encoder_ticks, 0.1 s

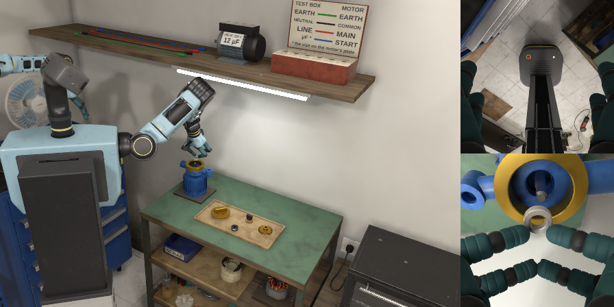R joints -28 131 -8 102 102 -39 -17, 467 -502 191, 22 -25 -94, 75 66 0, 12, tips 19 -13 109, 19 15 110, -19 7 108, -19 -7 108. L joints 144 8 -131 79 -31 81 -44, 473 42 416, 0 0 -100, 0 -100 0, 112, tips 19 66 131, 19 -66 131, -19 -66 131, -19 66 131. Torso joints 813. Base. Camera -1115 -223 1038, 86 -23 -46, -24 -97 4
1726,3540,1954,3212,3207,1609,1849,12,19,-13,109,19,15,110,-19,7,108,-19,-7,108,3686,2135,553,2952,1692,2967,1545,112,19,66,131,19,-66,131,-19,-66,131,-19,66,131,813,0,0,2048

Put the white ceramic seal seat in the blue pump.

1722,3541,1955,3213,3204,1612,1853,0,19,-11,108,19,11,107,-19,5,108,-19,-5,108,3686,2135,553,2952,1692,2967,1545,112,19,66,131,19,-66,131,-19,-66,131,-19,66,131,813,0,0,2048
